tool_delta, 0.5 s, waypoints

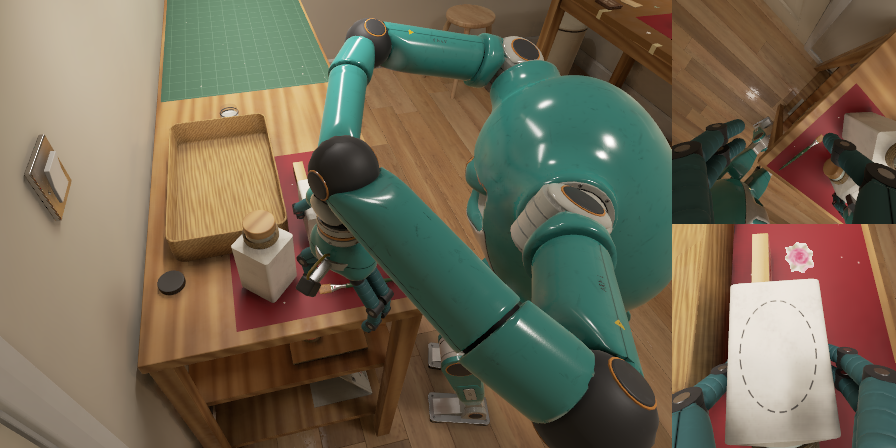R -24 689 672, -10 89 46, 98 -1 22, 82, tips 0 -53 145, 12 46 147, -12 46 147. L 9 526 340, 1 100 0, -80 0 59, 85, tips 0 52 145, 12 -50 146, -12 -51 147. Base. Camera 1542, 0 74 68, 100 0 0

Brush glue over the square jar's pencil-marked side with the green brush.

R500501443500500500521t500492500i500513500m500513500 L500500500500500500501t500500500i500500500m500500500
